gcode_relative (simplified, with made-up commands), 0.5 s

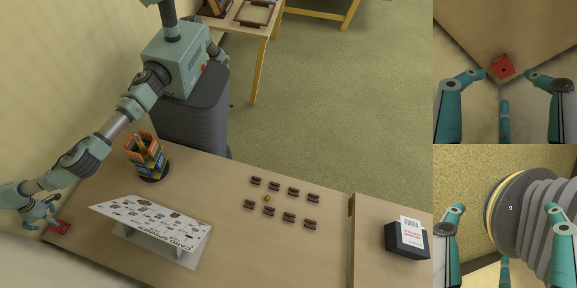R -78 -313 407, -12 48 -87, 42 82 39, 142, tips 0 -82 147, 71 41 147, -71 41 147. L 313 775 853, 1 14 -99, -100 5 0, 76, tips 0 46 147, 39 -23 147, -40 -23 147. Base. Camera -442 759 1820, 19 -50 -85, -94 -33 -1

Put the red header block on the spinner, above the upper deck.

T2 G91 G1 X-0.1 Y2.0 Z-24.5 A0.0 B0.0 C0.0 S76.1
